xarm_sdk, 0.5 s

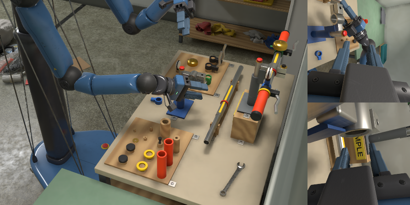R 688 -50 144, 78 53 -32, 37 1 93, 42. L 556 88 312, 34 -81 -47, -23 -56 80, 37. Base. Camera 1016 -1218 1088, -32 70 -64, 91 40 -1
right.set_servo_cartesian([687.9, -50.2, 143.7, 108.8, -11.2, 120.5])
right.set_gripper_position(380)
left.set_servo_cartesian([556.2, 87.8, 312.2, 120.5, -21.9, 10.1])
left.set_gripper_position(334)
base.move(0.0, 0.0, 0.0)

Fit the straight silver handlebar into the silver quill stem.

right.set_servo_cartesian([687.8, -50.3, 96.4, 108.8, -11.2, 120.5])
left.set_servo_cartesian([556.8, 87.8, 264.9, 120.6, -22.0, 10.1])
base.move(-0.1, 0.0, 0.0)
